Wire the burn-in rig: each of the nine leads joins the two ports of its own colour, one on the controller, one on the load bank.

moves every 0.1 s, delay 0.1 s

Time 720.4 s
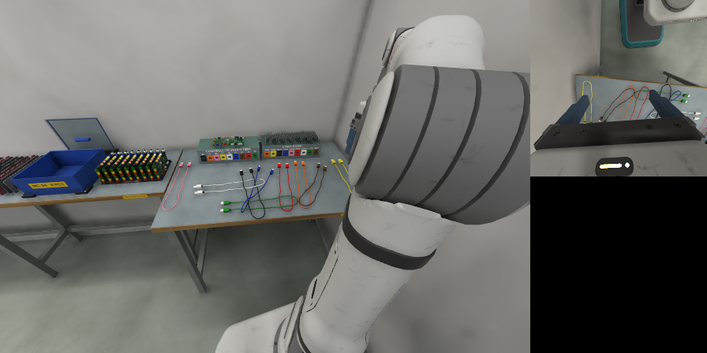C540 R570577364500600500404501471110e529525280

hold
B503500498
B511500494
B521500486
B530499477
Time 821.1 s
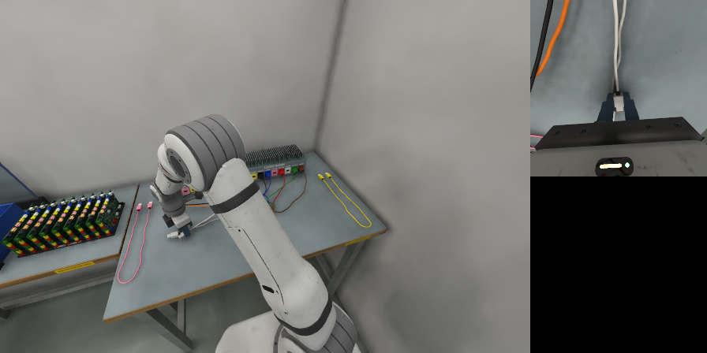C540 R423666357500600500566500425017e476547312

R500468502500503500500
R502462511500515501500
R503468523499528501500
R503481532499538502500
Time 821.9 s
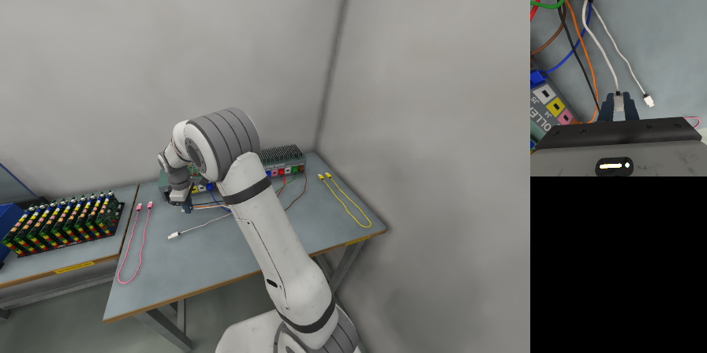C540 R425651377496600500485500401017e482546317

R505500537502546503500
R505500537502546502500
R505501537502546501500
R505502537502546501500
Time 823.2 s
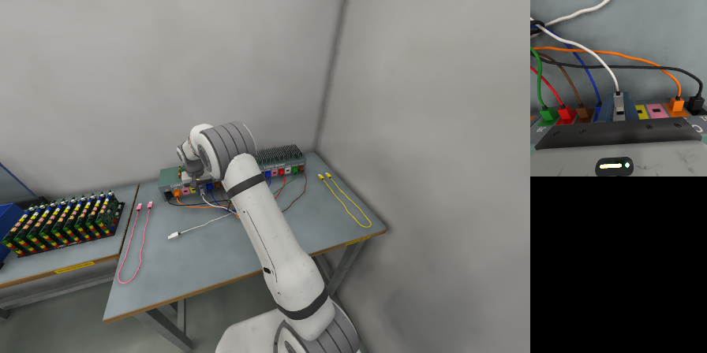C540 R429658403497599511405500470017e480557330

R499500503
R498501506500501500500
R498501507
R498500507
R497499511
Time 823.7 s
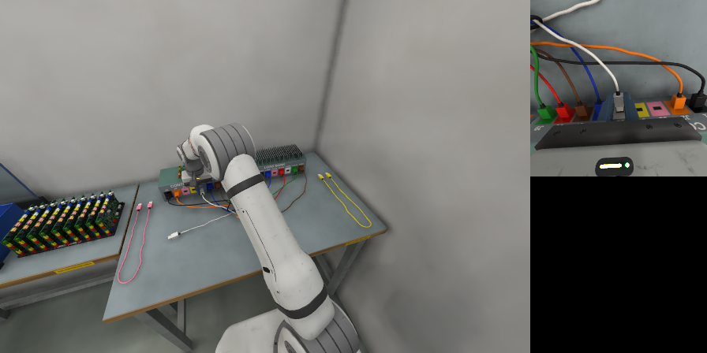C540 R428658405497599510404500471017e479559332

R495500517
R496501514
R497501509
R499501504
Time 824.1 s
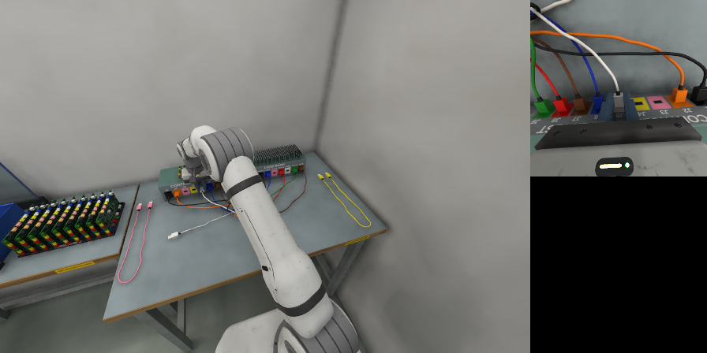C540 R427658409498600509404500471017e478562335

R500501500
R500501499
hold
hold
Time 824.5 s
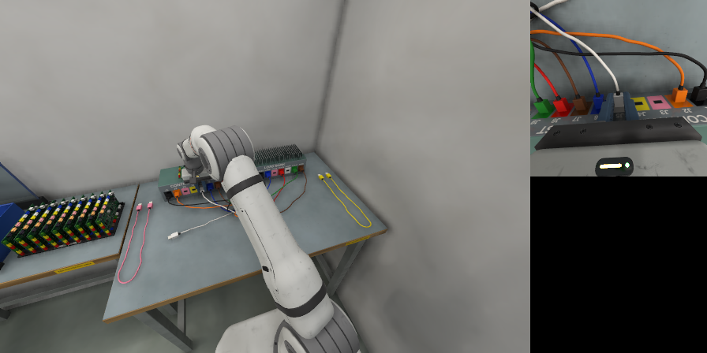C540 R427658408497599511404500471017e478561333

R500501499500500500510
hold
hold
hold
hold
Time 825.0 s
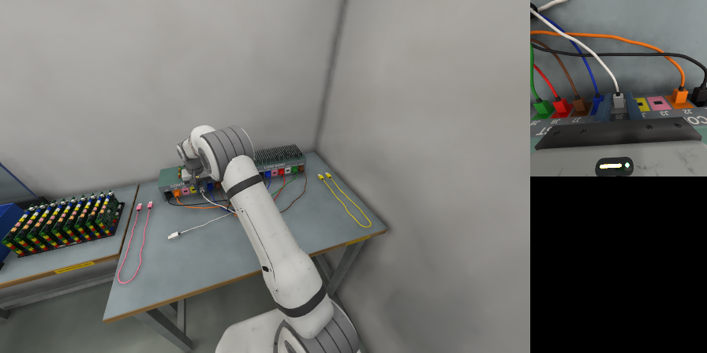C540 R427658408497599511404500471027e478561333

hold
R500492500500499500500
R500478499
R497473489499490500500
R492482472498475500500
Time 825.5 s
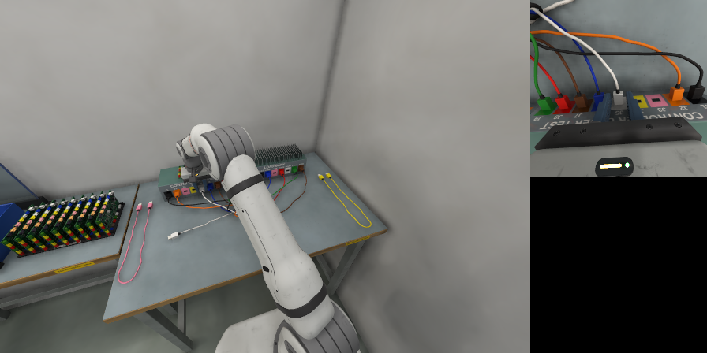C540 R427653407497599511405500469027e480557331

R488492460498464499500
R488496457498460498500
R488499456498459498500
R488500457498459498500
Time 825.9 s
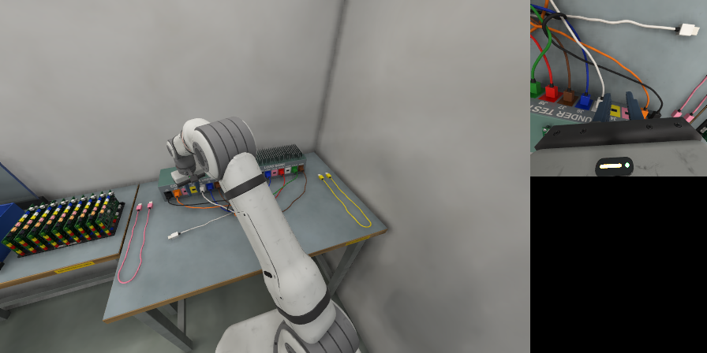C540 R422649391494600506434500425027e480551322

R488500457498459498500
R488500457498459497500
R488500457499460497500
R488499457500460498500
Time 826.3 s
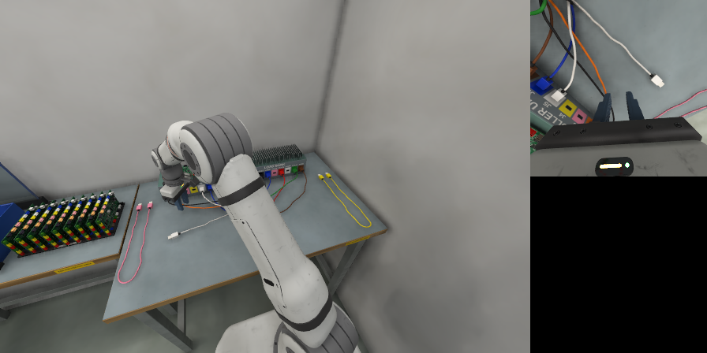C540 R418649375496600501481500402027e478548316

R489499460500462498500
R491500466500467498500
R494500477500477499500
R498500489
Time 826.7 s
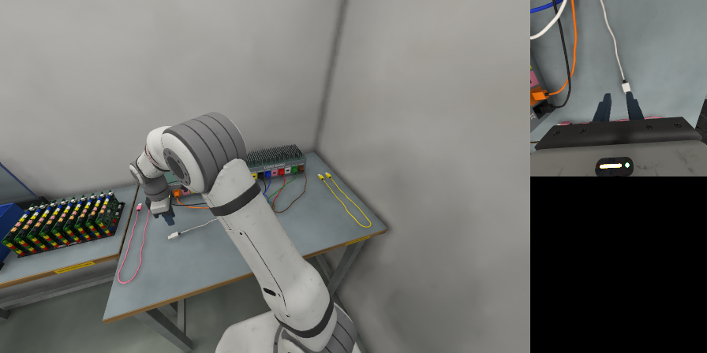C540 R413649358499600500535500407027e477544308

R499500497500498500500
hold
hold
hold
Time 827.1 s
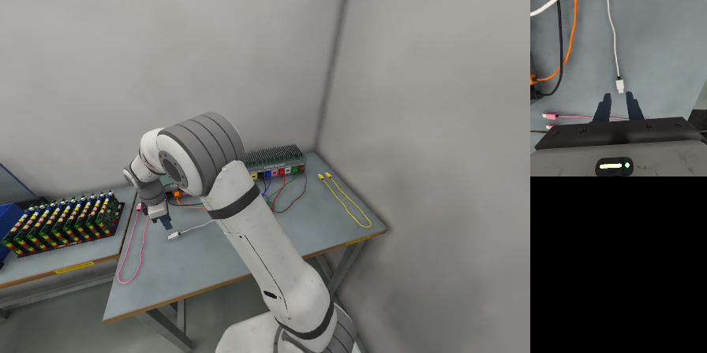C540 R412649355500600500544500410027e476544307

R504511501500497500500
R507522500500494500500
R506531500
R502532500
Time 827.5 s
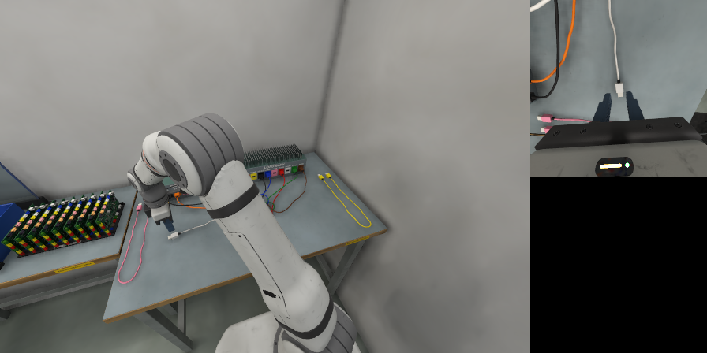C540 R414656355500600500548500413027e475546308

R501528500
R500519500
R500509499
R500503499500499500500
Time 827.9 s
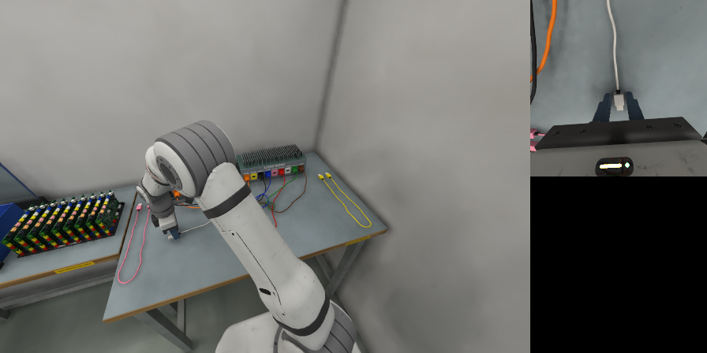C540 R414666355500600500549500413027e471549311

hold
R500500500500500500473
hold
hold
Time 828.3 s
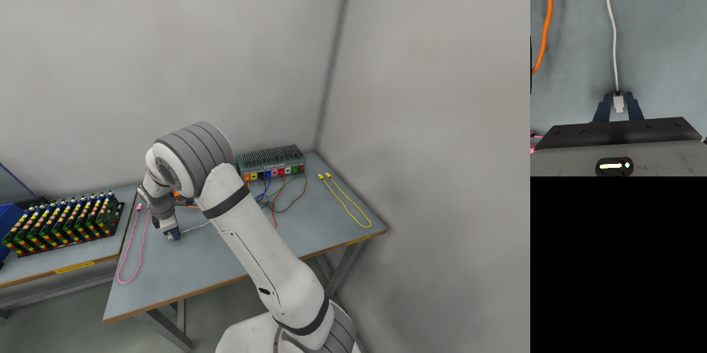C540 R414667355500600500549500413027e471549311

hold
hold
hold
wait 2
R500484500
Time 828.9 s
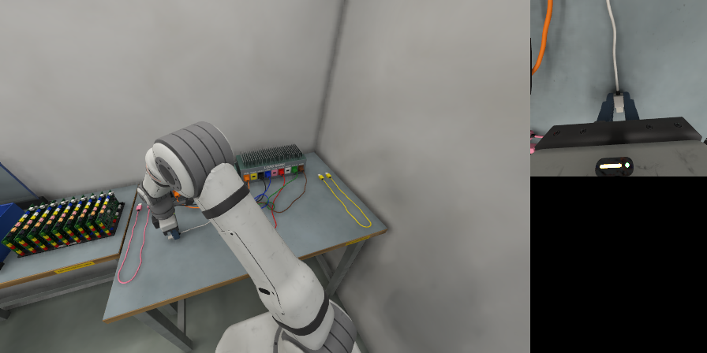C540 R414667355500600500549500413017e471549311

R503468500500501500500
R515461498500505500500
R529466496500510500500
R546479494499516500500
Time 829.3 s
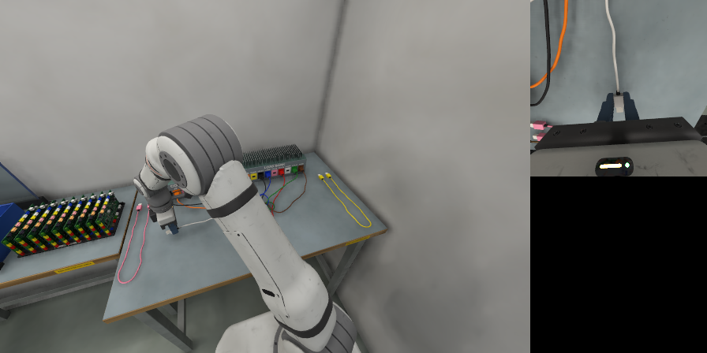C540 R418654355500600500545500411017e480541306

R559492492499520500500
R564499491500522499500
R564500491500523499500
R561500492500522499500
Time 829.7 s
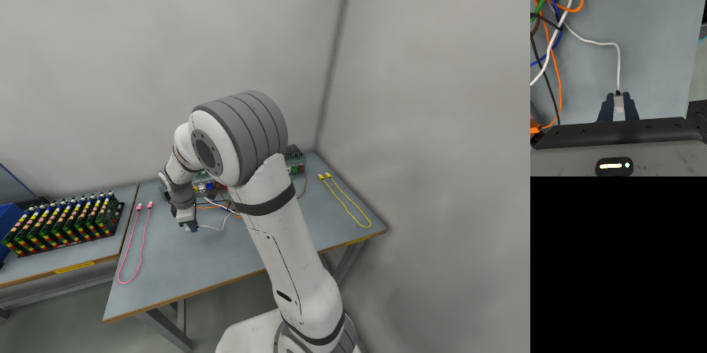C540 R443651351499600500516500401017e496532300

R557500493500520499500
R552500496500518499500
R548500501500517499500
R543500506500516499500
